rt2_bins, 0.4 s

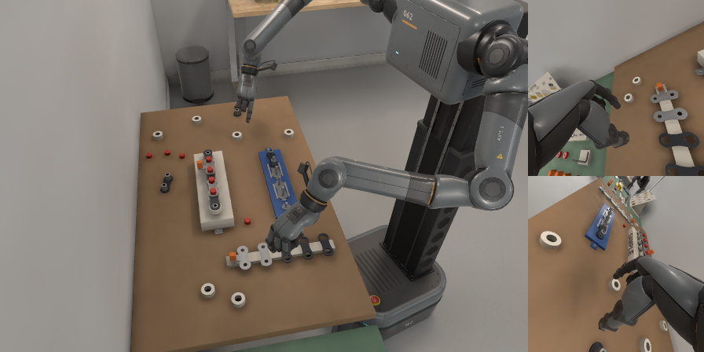R 436 -479 73, 16 -8 -98, 51 86 1, 54, tips 16 -2 124, 28 94 125, 6 44 75, -13 41 67. L 622 200 155, 0 0 -100, -99 -17 0, 30, tips 17 -14 124, 26 -78 125, 6 -44 75, -13 -40 67. Base. Camera 938 768 1012, -30 -66 -69, -90 43 -2

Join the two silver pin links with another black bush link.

0 124 62 119 123 117 121 112 128 128 128 128 128 128 128 128 128 128 128 128 128 128 128 128 128 128 175 128 128 128 128 128 128 128 128 128 128 128 128 128 128 128
